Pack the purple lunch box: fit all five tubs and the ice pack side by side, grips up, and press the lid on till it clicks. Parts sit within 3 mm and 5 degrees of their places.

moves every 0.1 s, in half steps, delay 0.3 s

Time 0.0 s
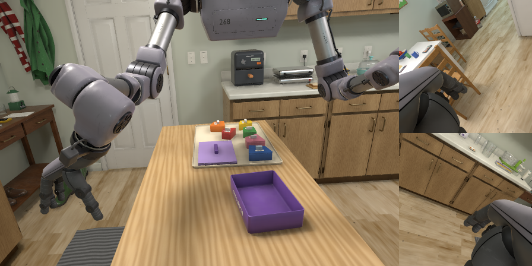C521 R434574348498600494405500530096t515488623i526605624m505606625r484606622l460602603e459526426 L648566389500600497412501547096t515512623i526395624m505394625r484394622l460398603e619549477

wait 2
Lr501511501l500502501
Lr504542494l505524507
Lr505563467l511553495
Lr503550447l512560467
Lr501522458l507538454
Lr500504480l501510466
Lr500501493l499498485
Lr500500495l500499494
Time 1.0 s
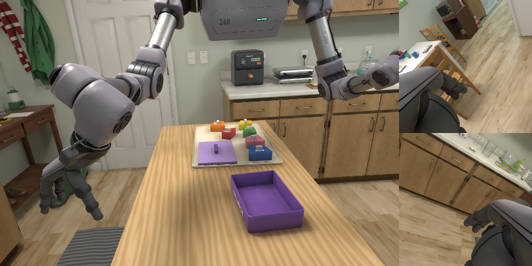C521 R434574348498600494405500530096t515488623i526605624m505606625r484606622l460602603e459526426 L648566389500600497412501547096t515512623i526395624m505394625r489457590l472452597e619549477

Lr500499496 B499501497
B497504491
Ll500500499 B493508482
B489511472
B486515463
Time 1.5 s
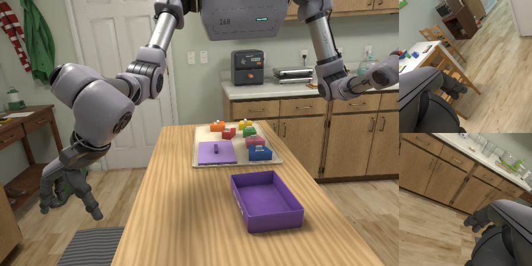C521 R434574348498600494405500531096t515488623i526605624m505606625r484606622l460602603e459526426 L648566388500600497412501547096t515512623i526395624m505394625r489460567l473462560e619549477

B484518455
B482521448
B479524442
B477527436
B475530429
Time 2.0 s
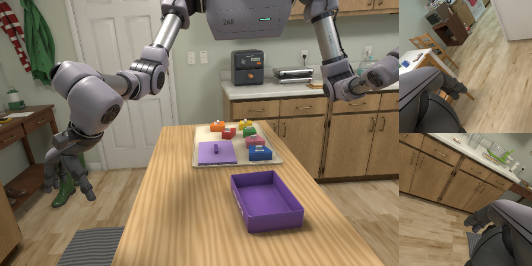C521 R424574367498600494409500542096t515488623i526605624m505606625r484606622l460602603e458526442 L642566382500600497418501557096t515512623i526395624m505394625r489460566l473462560e623549474

B475531427
B474533423
B472534420
B472533421
B473533421
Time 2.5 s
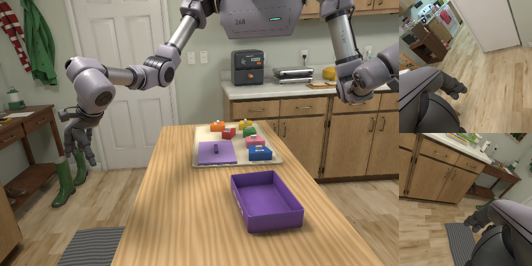C521 R411574412496600495422500563096t515488623i526605624m505606625r484606622l460602603e463526476 L625566372499600497435501576096t515512623i526395624m505394625r489460566l473462560e630549465

B473533421
B474532424
B475531428
B476528433
B478526437
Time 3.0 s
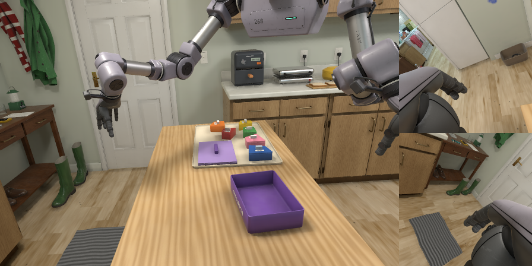C521 R411574468495600496445500584096t515488623i526605624m505606625r484606622l460602603e479526513 L603566365498600498461501592096t515512623i526395624m505394625r489460566l473462560e636549452

B480524443
B482520451
B485516460
B489513468
B492510476
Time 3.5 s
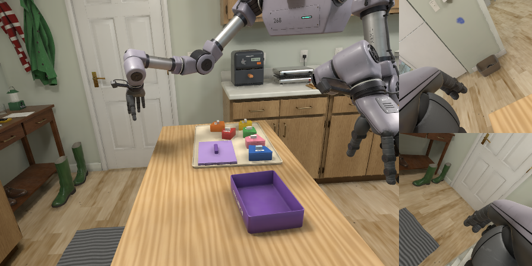C521 R424574513494600498468500595096t515488623i526605624m505606625r484606622l460602603e502526539 L583566364498600498485501599096t515512623i526395624m505394625r489460566l473462560e637549441

B495506485
hold
B497499495
B492498487
B487497477
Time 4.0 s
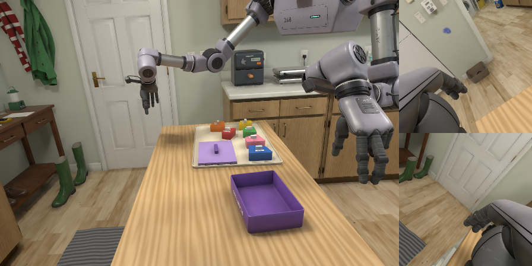C521 R433574530494600498479500598096t515488623i526605624m505606625r484606622l460602603e513526549 L575566366498600499496501600096t515512623i526395624m505394625r489460566l473462560e637549436

B482496468
B477495459
B472494451
B468493444
B465493438
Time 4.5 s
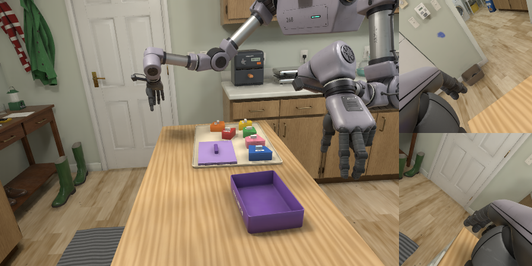C521 R438574546494600499485500599096t515488623i526605624m505606625r484606622l460602603e519526559 L569566372497600499503501600096t515512623i526395624m505394625r489460566l473462560e636549438

B462493432
B459492427
B457491423
B456492422
B456492422
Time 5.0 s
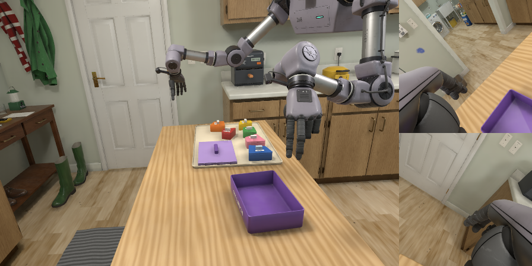C521 R463574596494600500508500600096t515488623i526605624m505606625r484606622l460602603e545526590 L552566397497600499525501597096t515512623i526395624m505394625r489460566l473462560e632549446

B457492422
B457492422
B457492423
B459492427
B463492434
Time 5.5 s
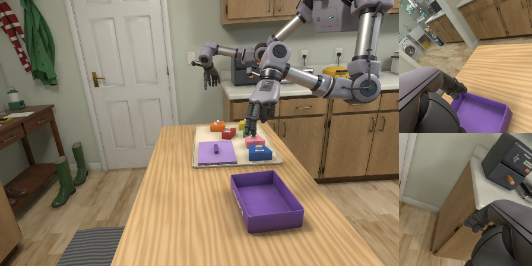C521 R508574647494600502534501594096t515488623i526605624m505606625r484606622l460602603e590526622 L540566431497600500550502587096t515512623i526395624m505394625r489460566l473462560e630549459

B466493439
B469494445
B472494450
B478495459
B482496466
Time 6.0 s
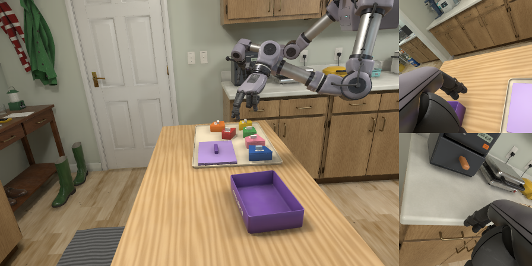C521 R571574687495600503560500580096t515488623i526605624m505606625r484606622l460602603e637526638 L538566472497600501574501568096t515512623i526395624m505394625r489460566l473462560e631549470

B487497476
B492498486
hold
hold
hold
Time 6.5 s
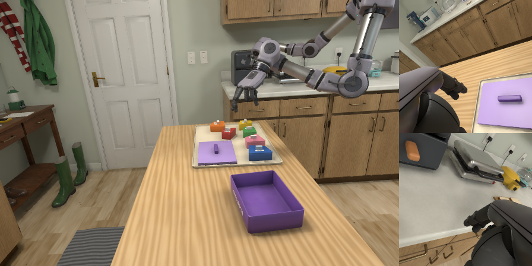C521 R607574700496600504572500570096t515488623i526605624m505606625r484606622l460602603e664526641 L541566492498600501583501556096t515512623i526395624m505394625r489460566l473462560e633549476

hold
hold
hold
hold
L502502504500506507500t500497501i500503501m500504500
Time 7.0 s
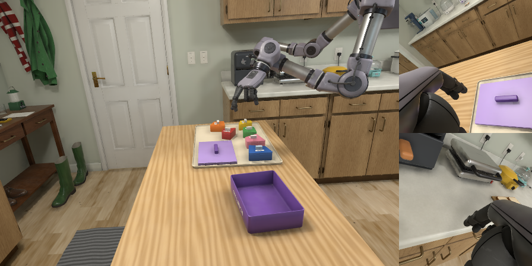C521 R608574700496600504572500569096t515488623i526605624m505606625r484606622l460602603e665526641 L541566493497600502583501555096t515512623i526395624m505394625r489460566l473462560e633549476

L504506508499514516500t500493501i499507501m500507500
L510514514496524524500t500490501i499510501m500510500
L511518519493534532500t500489500i499510500m500511500
L513520523493542532500t500490500i499510500m500511500
L512522525491546528500t500490500i499510500m500511500
L510524528490552519500t500489500i499510500m500511500
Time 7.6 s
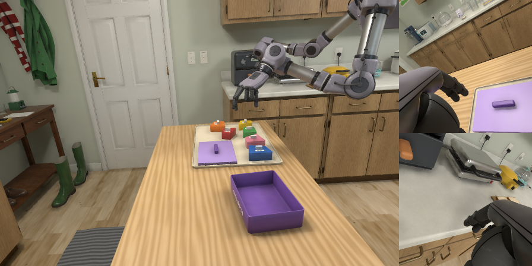C521 R608574700496600504572500569096t515488623i526605624m505606625r484606622l460602603e665526641 L542567494489599501587509549092t515507624i525400626m505399625r489460566l473462560e641550474

L511526531487554508500t500489500i499510500m500511500
L509526530485556504500t500489500i499510500m500511500
L508526532486556503500t500490500i499510500m500507500
L509524530486552503500t500496500i500505500m500505500
L509524530487552501500t500498500i500504500m500504500
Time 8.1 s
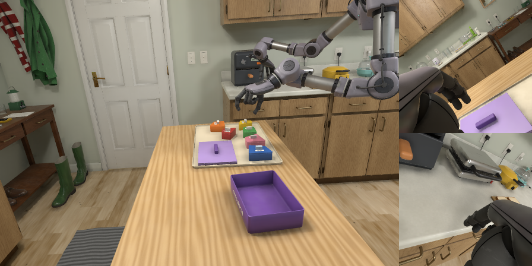C521 R608574700496600504572500569096t515488623i526605624m505606625r484606622l460602603e665526641 L544573502468595502595532502055t515489624i524418626m505419625r489460566l473462560e656550467

L507522526487548498500t500501500m500501500
L505520525487548494500t500494499i500505499m500503499r500500499l500500499
L506520528487548487500t500499500i500500499m500501500r500499500l500501500
L503520528487548480500t500498500i500501500m500501500r500500501l500500501
L501518524488542475500i500498500r500500501l500500501
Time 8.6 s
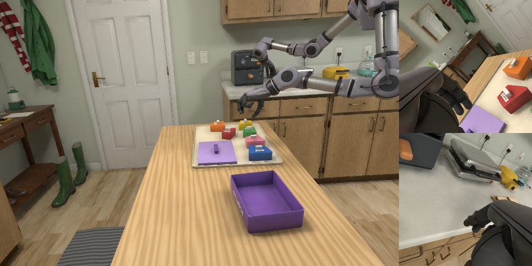C521 R608574700496600504572500569096t515488623i526605624m505606625r484606622l460602603e665526641 L546580510468595504583530452038t515481624i523428626m505428625r489460566l473462560e655548462

L500512519490534475500
L500508514494524479500i500499500
L502504508497516486500
L502502504
L500500500499502497500
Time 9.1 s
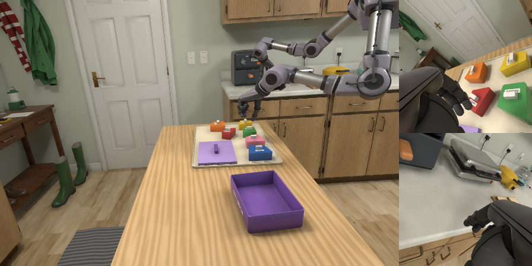C521 R608574700496600504572500569096t515488623i526605624m505606625r484606622l460602603e665526641 L548586517487599502560510421034t515478624i523429625m505429625r489460566l473463560e641546462

hold
hold
L502500508500508500500
L504502519501516498500
L506510535501528498500
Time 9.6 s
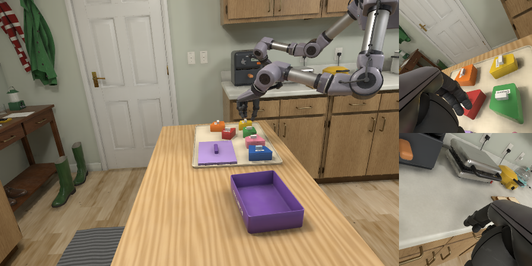C521 R608574700496600504572500569096t515488623i526605624m505606625r484606622l460602603e665526641 L548586518493600502555505416035t515478624i523428625m505429625r489460566l473463560e637546463

L511520545501540496500
L513526552502546494500
L511528553502546497500
L510526547504540498500
L510524540504534498500
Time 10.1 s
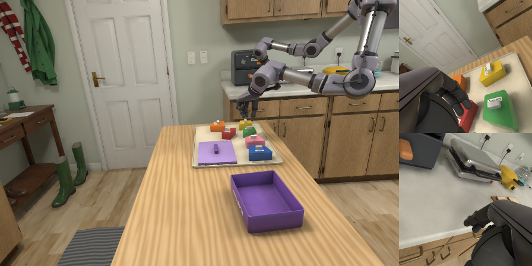C521 R608574700496600504572500569096t515488623i526605624m505606625r484606622l460602603e665526641 L550589525496600503536505407035t515478624i523428625m505429625r489460566l473463560e633547469

L507520526501524498500
L506516516501514498500
L503508507
hold
hold
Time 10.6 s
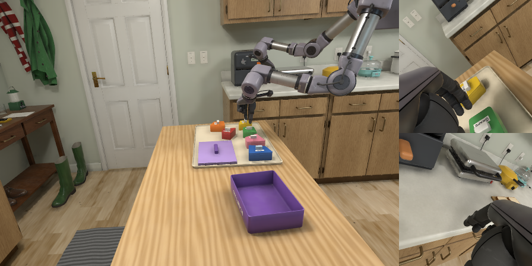C521 R608574700496600504572500569096t515488623i526605624m505606625r484606622l460602603e665526641 L553595536499600507503507400035t515478624i523428625m505429625r489460566l473463560e626548483

hold
hold
L498500499
hold
L498500499
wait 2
L501514498t500499500i500501500m500501500
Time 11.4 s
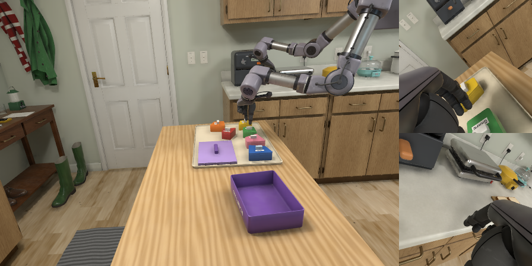C521 R608574700496600504572500569096t515488623i526605624m505606625r484606622l460602603e665526641 L553597537500600507500507400035t515478624i523428625m505429625r489460566l473463560e626548484

L501528498t500495500i500505500m500504500
L503534499m500504500
L502530501i500501500m500501500r500500499l500500499
L500524500t501488497i500506498m500506498r500500497l500500498
L500518500t500501500i500501500m500500501r500500499l500500499
L500510500t500494498i500504499m500503499r500500499l500500499
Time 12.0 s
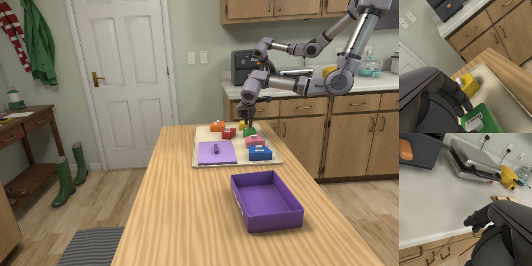C521 R608574700496600504572500569096t515488623i526605624m505606625r484606622l460602603e665526641 L553603537500600507500507400027t515474624i522433625m505432625r489460566l473463560e626548485

Lt499506502i500498501m500498501r500500502l500500501
Lt498507502
Lt498508503r500500501
Lt498506501i500501500m500501500
L501504498t499504501i500504500m500505500
L501502498i500504500
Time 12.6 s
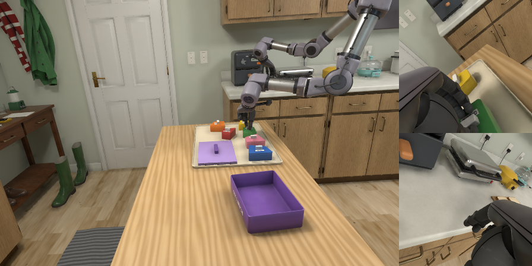C521 R608574700496600504572500569096t515488623i526605624m505606625r484606622l460602603e665526641 L553605537500600507500507400020t516468623i522434625m505434625r489460566l473463559e626548486

Li500504500m500505500
Li500505500m500505500
Lm500505500
Li500505500m500505500
Li500505500m500505500
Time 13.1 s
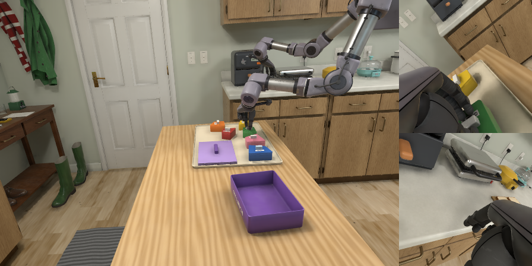C521 R608574700496600504572500569096t515488623i526605624m505606625r484606622l460602603e665526641 L553605537500600507500507400017t516470624i522437625m505438625r489460566l473463559e626548486

Li500505500m500505500
Li500505500m500501500
Lt500496499i500502499m500503498
Lt501485496i500506497m500506496r500500498l500500498
Lt502477492i499510495m500511494r500500497
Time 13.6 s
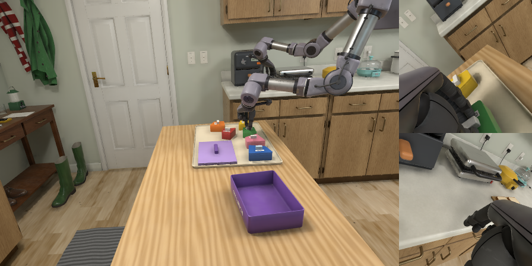C521 R608574700496600504572500569096t515488623i526605624m505606625r484606622l460602603e665526641 L553605537500600507500507400011t516471624i521445626m505445626r489460566l473463559e626548486

L501498498t502476492i499512495m500511494r500500497l500500497
L501482498i499513495m500512494r500500497
L499460497r500500497l500500498
L497432491500496500500i499513494r500500497l500500498
L494418477500490500500r500500497l500500498
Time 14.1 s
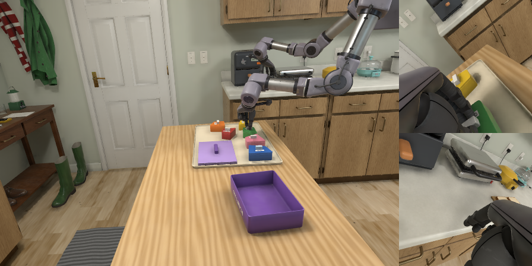C521 R608574700496600504572500569096t515488623i526605624m505606625r484606622l460602603e665526641 L553605537500600507500507400007t515468623i521446625m505447625r489460563l473463557e626548486

L484438441498474499500
L476466410498458499500i499512495r500499497l500499498
L474486394499452497500
L475492392501452498500
L474496394500452500500r500499499l500499498
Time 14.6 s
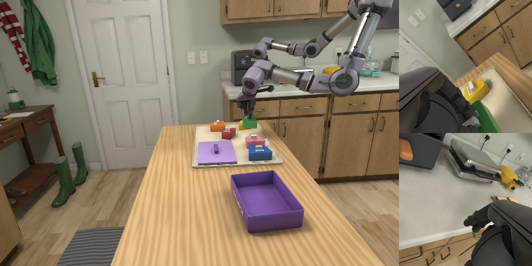C521 R608574700496600504572500569096t515488623i526605624m505606625r484606622l460602603e665526641 L551589530499600506510506401006t515468624i521447625m505447625r489460559l473463554e626547474

L474498394497452501500
L474498394497454501500
L476496395500456500500
L475498392500456500500
L475498390499454502500
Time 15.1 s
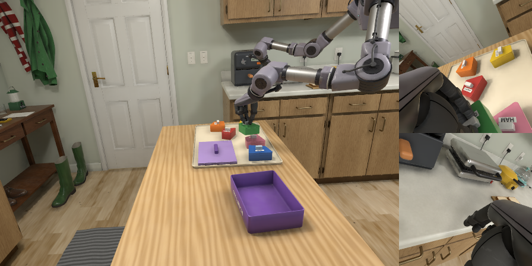C521 R608574700496600504572500569096t515488623i526605624m505606625r484606622l460602603e665526641 L544586501498600504554505416006t515468624i521447625m505447625r488458556l473461551e630533444

L477498394499456502500
L479500395499458502500
L477500394499458502500
L478498392499458502500t503476491r500499500l500499500
L478498392499458502500
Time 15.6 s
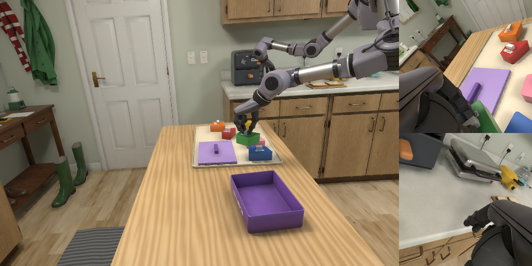C521 R608574700496600504572500569096t515488623i526605624m505606625r484606622l460602603e665526641 L538586471497600503584505446006t515468624i521447625m505447625r488458556l472461551e631514425

L479500390499458502500
L478502392501460503500
L480506393501462503500
L482512404499466502500
L484518420499470502500
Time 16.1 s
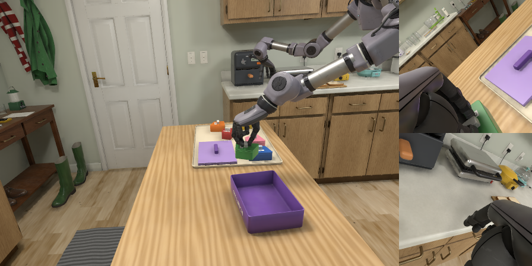C521 R608574700496600504572500569096t515488623i526605624m505606625r484606622l460602603e665526641 L532585441495600501598505482006t516468624i521447625m505447625r488457556l472460551e629501419

L490520450499480502500
L495520478
L499514494498498499500
hold
hold
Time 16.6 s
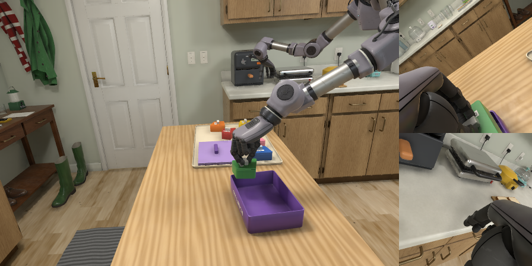C521 R608574700496600504572500569096t515488623i526605624m505606625r484606622l460602603e665526641 L528588418493600500599507510006t516468624i521447625m505447625r488457556l472460551e629506421

L500500500
Lm500510495
L499502502500502500500
L501506506501508498500
L501512506499510497500
L499520502
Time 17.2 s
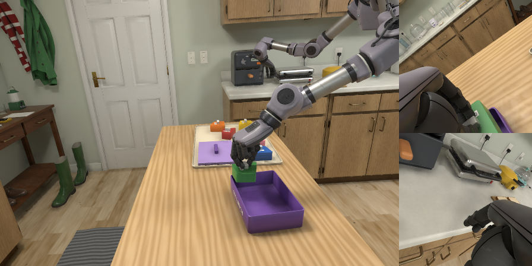C521 R608574700496600504572500569096t515488623i526605624m505606625r484606622l460602603e665526641 L528590417493600499599507511006t516468624i521447625m505447625r488457556l472460551e629508422

L500528500
L500532500
L499534502
L498532503
L496526502500500500500
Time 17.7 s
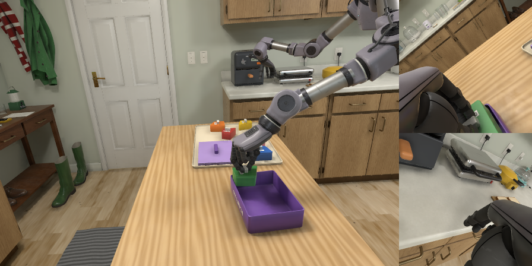C521 R608574700496600504572500569096t515488623i526605624m505606625r484606622l460602603e665526641 L528594418495600499600505506006t516468624i521447625m505447625r488457556l472460551e628513425

L496522502
L496518502
L499516502
L500510500
hold
